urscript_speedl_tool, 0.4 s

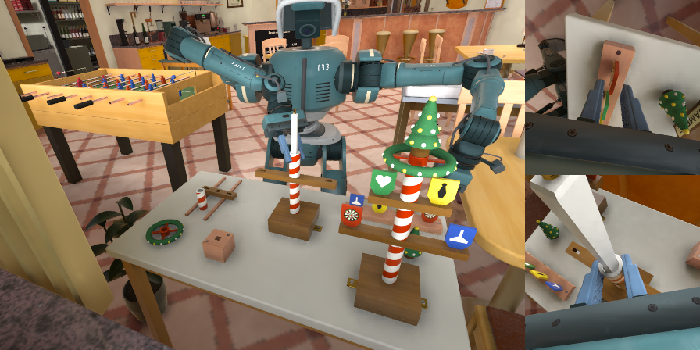R 67 328 665, 22 71 -67, -95 -1 -32, 25. L 441 461 627, -19 98 8, -39 0 -92, 23. Base. Camera 550, -3 49 87, 100 5 0

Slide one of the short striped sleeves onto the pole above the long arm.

speedl(in_tool([-0.001, 0.001, -0.001, -0.49, -0.01, 0.50]), a=5) # right
rq_move(204) # right
speedl(in_tool([0.000, 0.000, 0.000, 0.00, 0.00, 0.00]), a=5) # left
rq_move(201) # left
set_base([0.000, 0.000, 0.000])
